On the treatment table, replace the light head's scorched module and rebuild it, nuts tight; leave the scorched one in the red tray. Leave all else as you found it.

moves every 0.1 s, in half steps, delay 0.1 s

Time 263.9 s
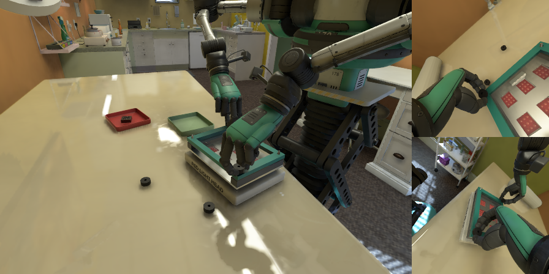C528 R518568406500600501533500406017t516529625i523560625m506561626r490543556l478541551e501491506 L518567345500600499589500545016t515469624i523437625m507438625r490457556l478458551e606479320

Rt500500499 L499492504500494500500t500501500i500499500m500499500
R500498503t500499499i500502500m500502500 L499494504500490500500t501501500i500498500m500498500
Rt500499499i500502500m500503500 L500498503500480500500t501502499i500498499m500498499
R502500501t500497500i500504500m500504500 L500498500500466500500t501503499i500496499m500497499
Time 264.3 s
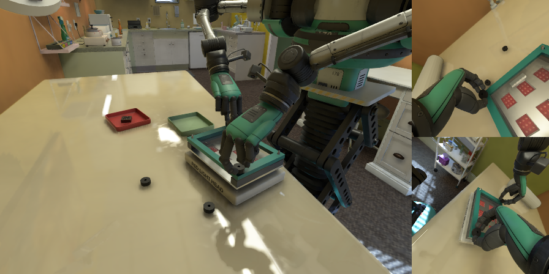C528 R518567406500600500533500406021t516527624i524562625m506563626r490543556l478541551e501491506 L518566346500600500587500549021t515471624i524435626m506436625r490457556l478458551e605479320

Rt500493500i500509500m500509500r500498504l500500503 L498498499500440500500t500508500i500493500m500492500r500502504l501502502
Rt499495500r500499504l500499503 L500500497500412500500t500507501r500501504l501503503
R499500502500488500500i500506500r500498507l501498506 L498500499498398499500r500502507l500501504
R499500502500470500500r500500504l501499503 L498500499498392499500t500501500l500501503
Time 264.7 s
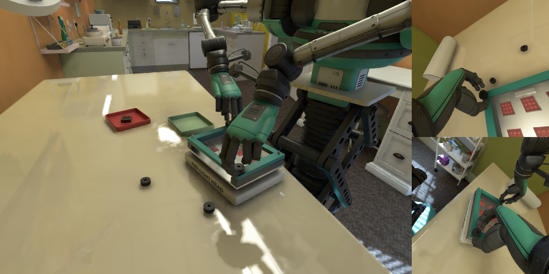C528 R518567406500600500533500406034t516522624i524570625m506571626r490542559l478541553e501491506 L518566346500600500559500581034t515478624i524429625m506429625r490459559l479460553e597481324

R497502500502446501500r500500504l500500503 L498500499498394499500r500500504e427522552
R498500499499424502500r500500502l500500502 L500500500498398499500r500500502l500500502
R501498498500408500500r500500502 L498498499498398499500r500500502l501500502
R501500498500398500500r500500502 L500500497498394499500r500500502
